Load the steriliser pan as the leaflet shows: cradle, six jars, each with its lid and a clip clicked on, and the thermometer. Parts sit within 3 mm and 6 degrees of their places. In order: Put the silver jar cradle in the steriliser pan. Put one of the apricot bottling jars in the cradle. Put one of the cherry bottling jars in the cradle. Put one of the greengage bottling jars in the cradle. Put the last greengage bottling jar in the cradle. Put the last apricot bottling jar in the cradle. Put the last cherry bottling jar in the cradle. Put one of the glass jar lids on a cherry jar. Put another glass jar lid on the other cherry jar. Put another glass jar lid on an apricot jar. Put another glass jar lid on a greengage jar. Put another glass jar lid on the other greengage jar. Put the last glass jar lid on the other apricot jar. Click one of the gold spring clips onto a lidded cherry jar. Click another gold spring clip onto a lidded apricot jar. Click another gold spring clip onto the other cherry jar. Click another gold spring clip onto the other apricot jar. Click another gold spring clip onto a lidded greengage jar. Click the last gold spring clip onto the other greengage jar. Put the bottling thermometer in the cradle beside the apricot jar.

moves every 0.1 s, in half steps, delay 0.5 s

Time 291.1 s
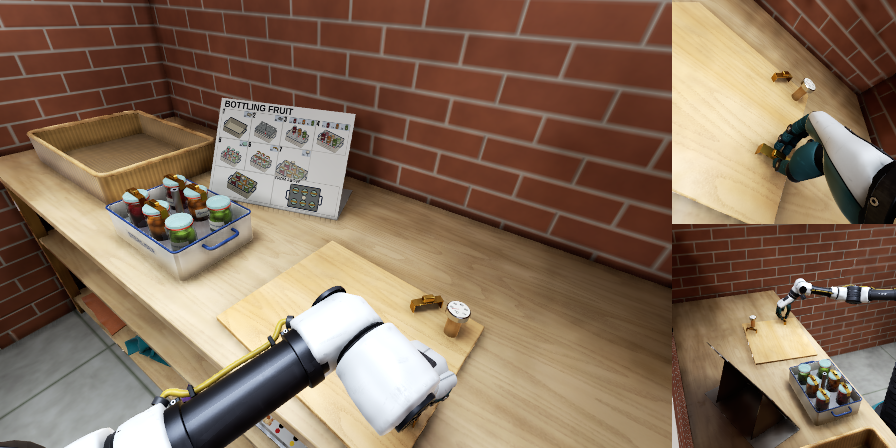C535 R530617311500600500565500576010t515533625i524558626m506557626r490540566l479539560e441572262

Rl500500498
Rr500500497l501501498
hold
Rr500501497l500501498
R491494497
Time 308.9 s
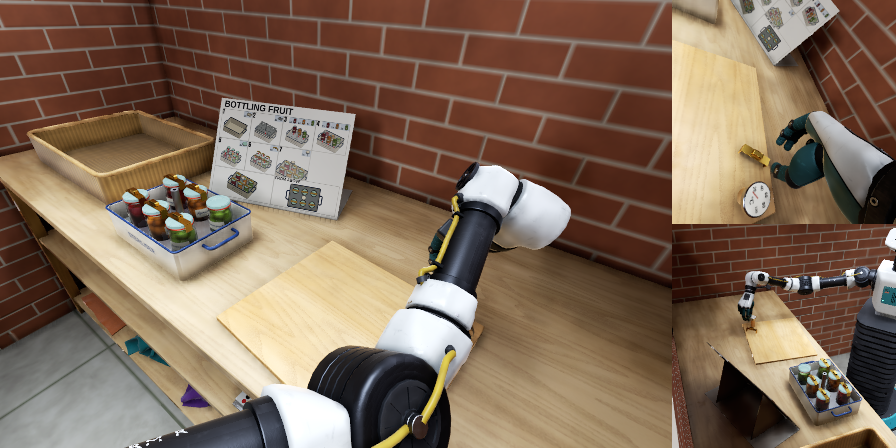C535 R557603363500600500476500597027t515526624i524568625m506568625r490540566l478539559e511569282

R480502495t501506499i499498500m500498499r500500499l501500500
R474514495t500503500i500497500m500497500r501500500
R474526495t501505499i499498500m500498500r500500499
R481540493t500498500i500501500m500501500r500500501
R489546495t500505499i500497499m500498499r500500499
R496540496t500498501i501500500m500500501r500500501
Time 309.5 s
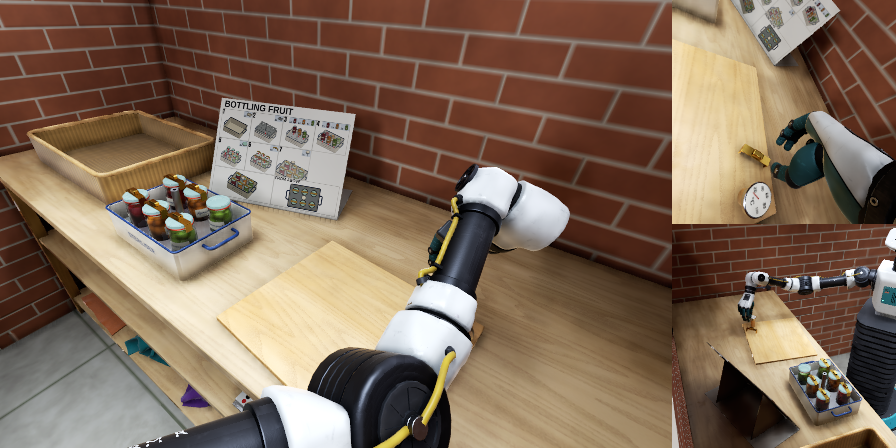C535 R556604363500600500476500597023t515528624i524566625m506566625r490540566l478539559e512570280

R497530497m500499501
R497518497i500501501
R496512496
hold
hold
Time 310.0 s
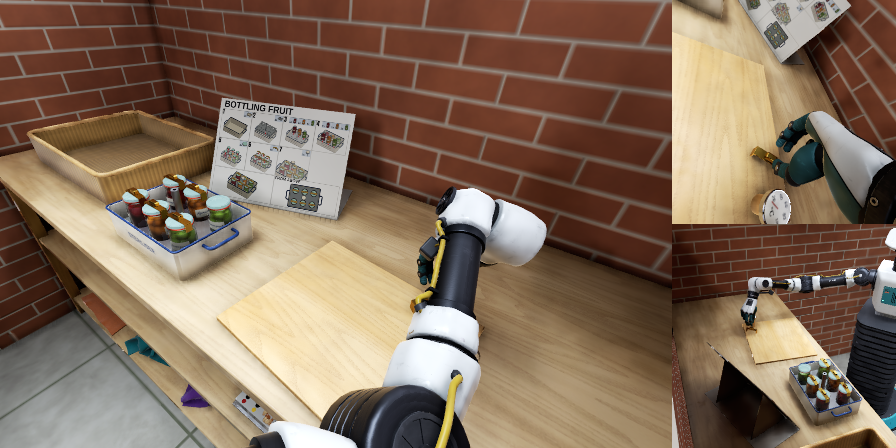C535 R552613362500600500476500597016t515532624i524563625m506564624r490540566l479539559e513573275

R497496497
R497496497t500506500i500494500m500494500
hold
Rt500506500i500493500m500494500
Ri500493500
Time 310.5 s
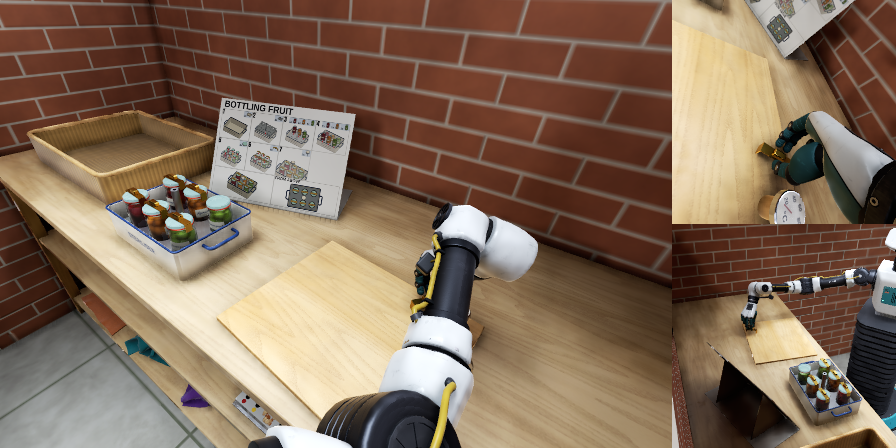C535 R552617362500600500476500597019t515530625i524564626m506564626r490540567l479539559e513574275

Rt500504499i499497499m500497499r500500499
Rt501512496i499495497m500495497r500500497l500500499
Rt502518493i498493496m500492496l500500497
Rt502519493r500500497
Ri498491497m499491496r500500497l501500497
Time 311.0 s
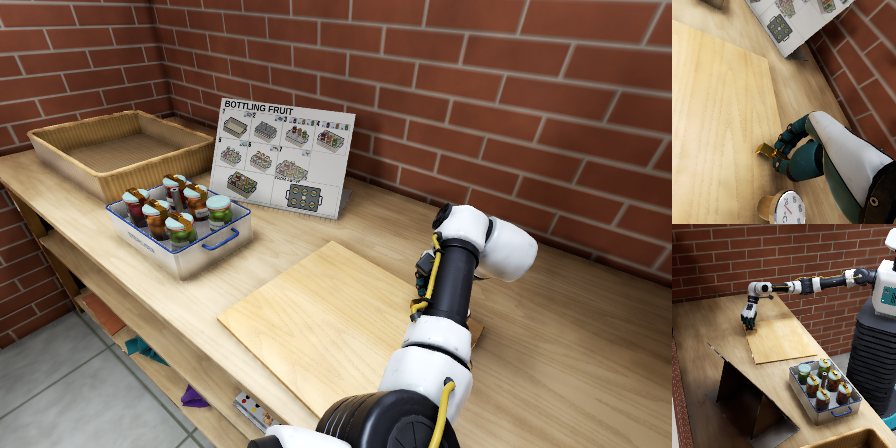C535 R552617363500600500476500597010t515534625i524559626m506559626r490540567l479539559e513574275

Rr500500497
Rr500500497l501501498
Rr500500497l500500498
hold
Rr500501497l500500498
